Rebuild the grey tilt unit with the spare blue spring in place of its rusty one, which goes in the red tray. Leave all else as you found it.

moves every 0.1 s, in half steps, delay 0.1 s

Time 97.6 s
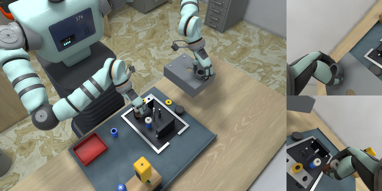C552 R478679369501600500566499425020t513522604i518555605m503556605e403648345 L545661400499600502433497575032t512483604i517439605m503438605e530605491

R411524456
R409524456
R409524456
R411524456e398486478
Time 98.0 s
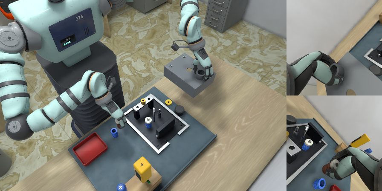C552 R459685359501600500566499425020t513522604i518555605m503556605e382651338 L545661400499600502433497575032t512483604i517439605m503438605e530605491

R413522457
R415520459
R422518463
R435516468
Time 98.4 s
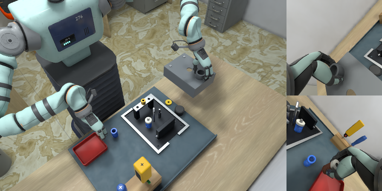C552 R440690350501600500566500425020t513522604i518555605m503556605e358647335 L545661400499600502433497575032t512483604i517439605m503438605e530605491

R452512477
R468506485
R481502492
R490500498
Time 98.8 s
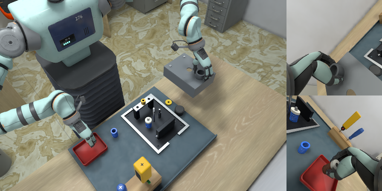C552 R430693345500600500566500425020t513522604i518555605m503556605e345643335 L545661400499600502433497575032t512483604i517439605m503438605e530605491

R494498499
hold
hold
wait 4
R498516502
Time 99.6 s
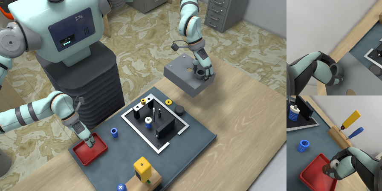C552 R430693344500600500566500425020t513522604i518555605m503556605e344642336 L545661400499600502433497575032t512483604i517439605m503438605e530605491

R498532502500498500500
R498532502
R498526502t500512497i499492497m500495498
R500520502t500504499i500497499m500498499
